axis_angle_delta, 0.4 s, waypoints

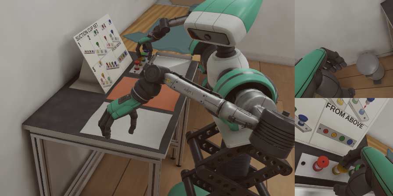R 334 -576 73, 0 -1 -100, 77 -64 1, 44, tips 15 18 124, 24 77 126, 6 76 126, -10 41 66, -21 39 60. L 479 276 192, 0 -1 -100, -100 1 0, 52, tips 15 -14 124, 21 -80 126, 4 -81 125, -12 -81 122, -27 -83 109. Base. Camera 489 1087 772, -9 -86 -50, -100 8 4

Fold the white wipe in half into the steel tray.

right position: 0.0 -0.1 3.4; rotation: 0.61 0.79 -0.06 0.8; gripper: 4.3; thumb: 0.0 -0.1 0.0; index: 0.0 -0.1 -0.1; middle: 0.0 0.0 0.0; ring: 0.0 0.0 -0.1; little: 0.0 0.0 0.0
left position: 0.1 -0.1 0.1; gripper: 5.2; thumb: 0.0 0.0 0.0; index: 0.0 0.0 0.0; middle: 0.0 0.0 0.0; ring: 0.0 0.0 0.0; little: 0.0 -0.1 0.0
